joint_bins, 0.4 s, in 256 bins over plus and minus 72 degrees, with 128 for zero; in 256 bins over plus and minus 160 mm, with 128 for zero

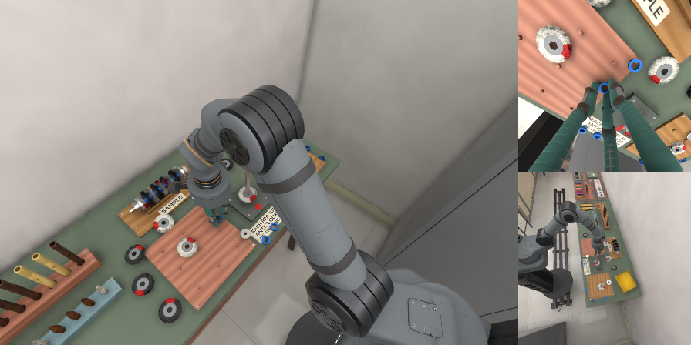R joints -23 28 38 107 -11 40 81, 569 31 19, 0 0 -100, 99 -10 0, 23. Torso joints 761. Base. Camera 252 240 726, 37 -47 -80, -77 -64 2

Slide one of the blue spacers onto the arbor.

132 124 111 122 120 155 120 34 128 128 128 128
